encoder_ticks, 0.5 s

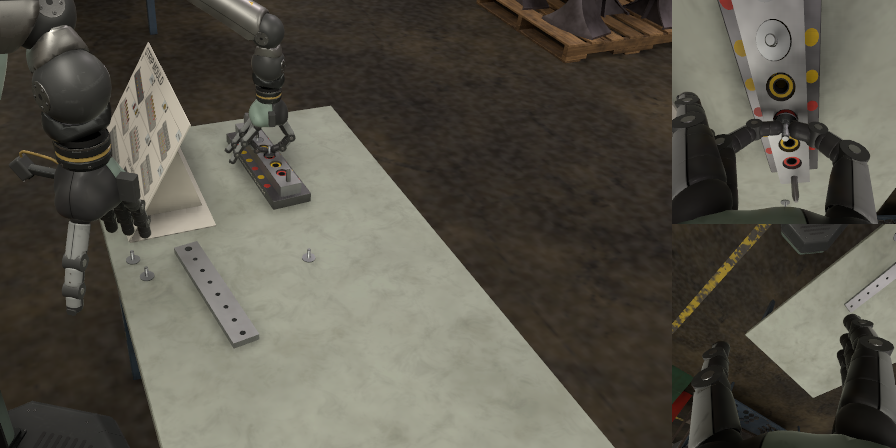R joints -36 138 48 111 -76 35 59, 487 -273 417, 0 0 -100, 0 100 0, 126, tips 0 -75 145, 23 74 147, 0 74 147, -23 74 147. L joints 82 69 -113 73 -60 6 -59, 467 577 62, 0 0 -100, 91 42 0, 4, tips 0 13 129, 23 -94 136, 0 -8 131, -23 -90 139. Torso joints 879. Base. Camera 864 -901 1008, -12 79 -60, 98 19 6
1640,3621,2597,3308,1187,2443,2717,126,0,-75,145,23,74,147,0,74,147,-23,74,147,2981,2838,764,2882,1369,2114,1372,4,0,13,129,23,-94,136,0,-8,131,-23,-90,139,879,0,0,2048

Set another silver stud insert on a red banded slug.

1640,3621,2597,3308,1187,2442,2718,126,0,-75,145,23,74,147,0,74,147,-23,74,147,2982,2828,738,2874,1392,2123,1378,0,0,12,128,23,-95,136,0,-5,129,-23,-90,139,879,0,0,2048
